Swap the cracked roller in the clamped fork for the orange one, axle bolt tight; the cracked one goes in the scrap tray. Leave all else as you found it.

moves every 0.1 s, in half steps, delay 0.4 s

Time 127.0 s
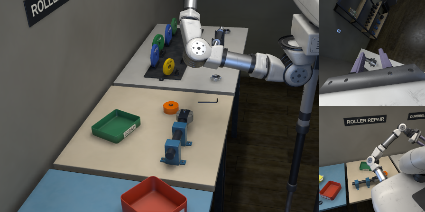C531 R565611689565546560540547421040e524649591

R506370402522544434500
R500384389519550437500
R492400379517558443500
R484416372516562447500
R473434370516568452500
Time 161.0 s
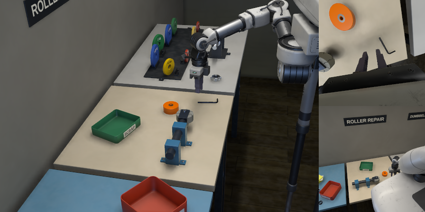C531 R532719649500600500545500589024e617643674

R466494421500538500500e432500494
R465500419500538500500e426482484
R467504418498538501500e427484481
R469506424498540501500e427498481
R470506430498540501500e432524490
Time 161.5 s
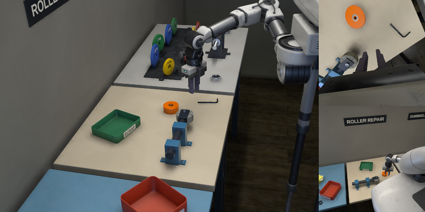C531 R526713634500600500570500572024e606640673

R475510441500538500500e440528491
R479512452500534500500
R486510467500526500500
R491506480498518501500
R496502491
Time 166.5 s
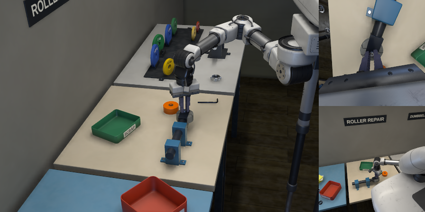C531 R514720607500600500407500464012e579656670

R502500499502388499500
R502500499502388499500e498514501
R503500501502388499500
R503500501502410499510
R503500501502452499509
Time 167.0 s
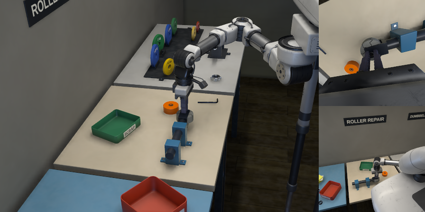C531 R514720607500600500477500403012e579658671

hold
hold
hold
R500500500500500500500
hold
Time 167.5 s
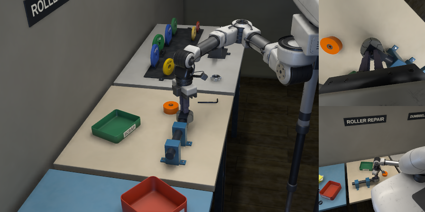C531 R514720607500600499553499415012e579661671

hold
R500500500500544500500
R500500500500586500500
R500500500500612500500
R500500500500612500500
R500500500498614501500
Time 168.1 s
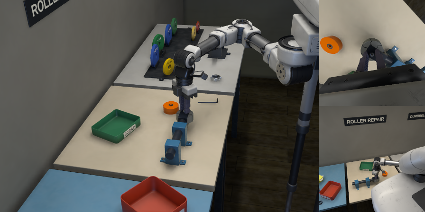C531 R514720607501600500552500415021e579661671

R500500500498614501500e503498501
R500500500500614500500
R500500500500612500500
R500500500500612500500
R500500500498612501500
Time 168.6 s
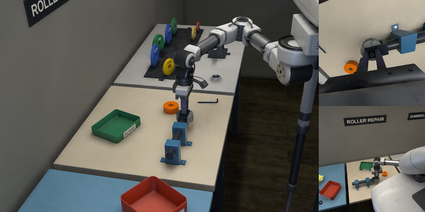C531 R514720607500600500462500408021e579658670

R500500500498614501500
R500500500500614500500
R500500500500612500500
R499500498500612500500
R500500500498614501500
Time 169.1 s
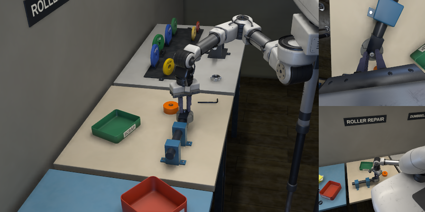C531 R514720607500600500402500479021e579656670

R500500500498614501500e502492499
R500500500500612500500
R500500500500612500500
R500500500500614500500
R500500500498614501500
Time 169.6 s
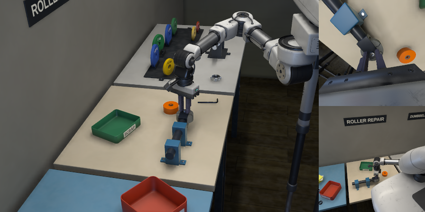C531 R514720607500600500428500569021e579652670

R500500500498612501500
R500500500500612500500
R500500500500614500500
R499500498500614500500e498486496
R500500500500612500500
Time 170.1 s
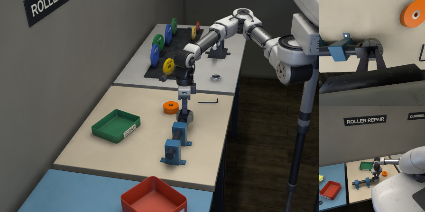C531 R514720607500600500517500599021e579649669

R500500500498606501500
R500498500498570501500
R500498500500530500500
R500500500
R500502500500500500479
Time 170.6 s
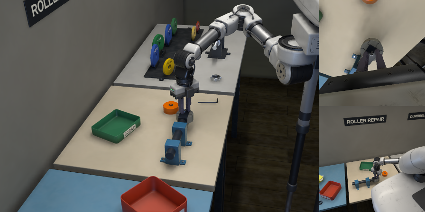C531 R514720607500600500591500542021e579644668

hold
hold
hold
hold
hold
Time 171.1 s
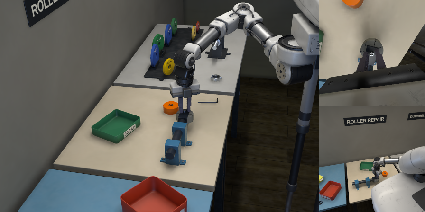C531 R514720607500600500598500521021e579642668

R500500500500492500500
R500500500500456500500
R500498500502416499500
R500498500502392499500
R500498500502388499500
R500498500500386500500
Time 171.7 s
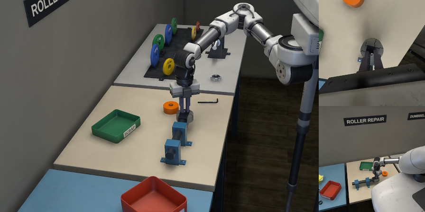C531 R514720607500600500597500525012e579643668

R500498500500386500500
R500498500502386499500e501524506
R500498500502386499500
R500498500502386499500
R500498500500386500500
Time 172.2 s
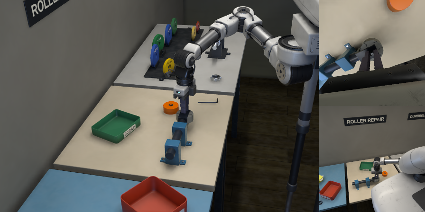C531 R514720607500600500538500592012e579646669

R500498500500386500500
R500498500501386502500
R500498500501386502500
R499498498502386499500
R500498500502386499500
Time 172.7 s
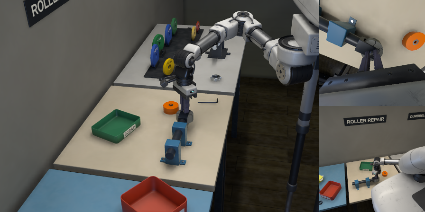C531 R514720607501600500445501583012e579652670

R500498500500386500500
R502498499500386500500
R502498499500386500500
R502498499500386500500
R502498499500386500500
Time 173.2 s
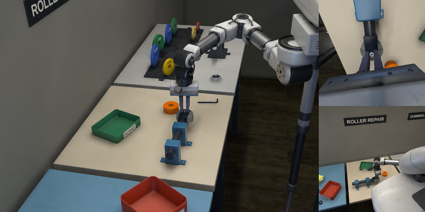C531 R514720607501600500400501501012e579654670

R502498499500386500500
R502498499500386500500e501514502
R502498499500386500500
R502498499502386499500
R502498499503388501500
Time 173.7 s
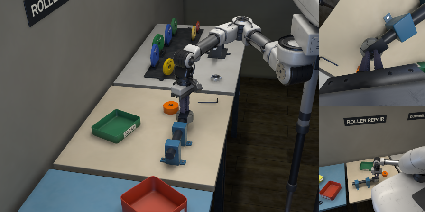C531 R514720607500600500444500417012e579657670

R503498501500394500510
R503498501500430500509
R503500501502470499500
hold
R500500500500500500500
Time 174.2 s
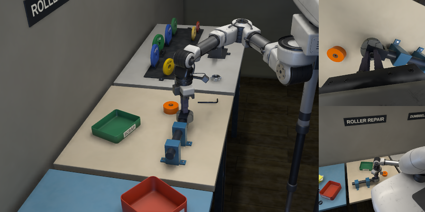C531 R514720607500600500536500407012e579660671

hold
hold
hold
R500500500500544500500
R500500500500586500500e500496500
R500500500500612500500
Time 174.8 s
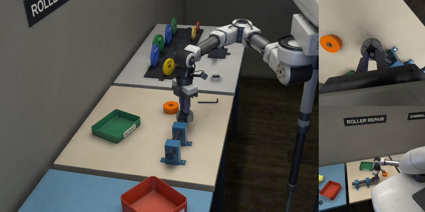C531 R514720607500600500556500417021e579660671

R500500500500614500500
R500500500498614501500
R500500500498614501500
R500500500498614501500
R500500500500614500500e497498499
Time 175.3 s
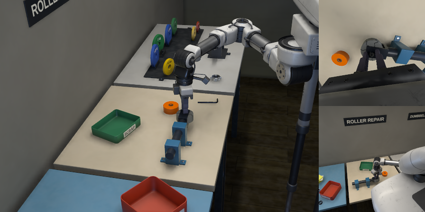C531 R514720607500600500513500401021e579660671

R500500500500614500500
R500500500498614501500
R500500500498614501500
R500500500498614501500
R500500500500614500500
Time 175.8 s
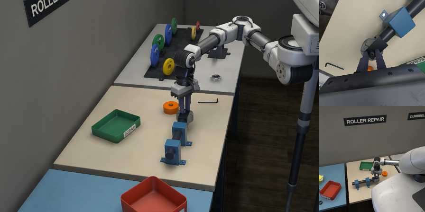C531 R514720607500600500419501442021e579657670

R500500500500614500500
R500500500498612501500
R500500500498614501500
R500500500500614500500
R499500498500614500500
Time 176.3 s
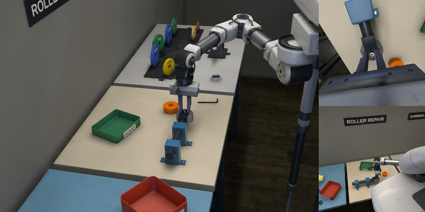C531 R514720607500600500406500535021e579655670

R499500498498614501500
R500500500498614501500
R501500502498614501500
R500500500500614500500
R500500500500614500500
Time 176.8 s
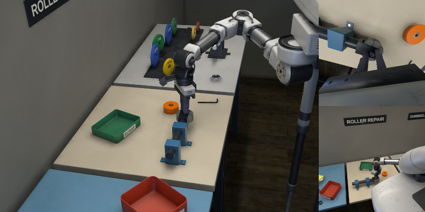C531 R514720607500600500477500597021e579651669

R499500498500612500500
R500500500498612501500
R500500500497606499500
R501498502500572500500
R500498500500530500500
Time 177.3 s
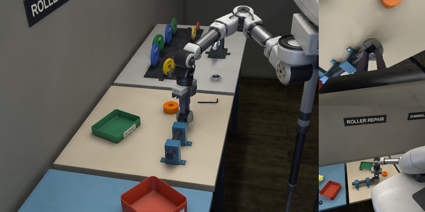C531 R514720607500600500568500573021e579646668

hold
R500502500500500500479
R500500500500500500500
R500500500
hold
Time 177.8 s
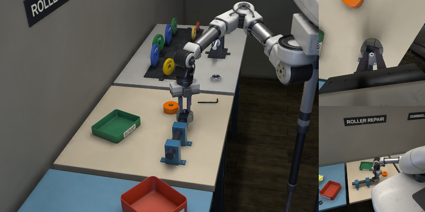C531 R514720607500600500598500522021e579641667

hold
hold
R500500500500492500500
R500500500500456500500e500518504
R500500500500416500500
R500500500500392500500
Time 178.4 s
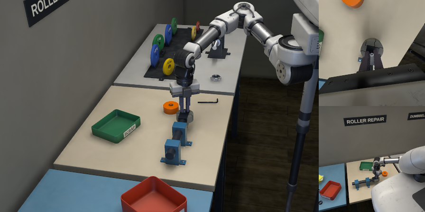C531 R514720607500600500598500522012e579642667

R500500500502388499500
R500500500502388499500
R500500500502386499500
R500500500500386500500
R500500500500386500500
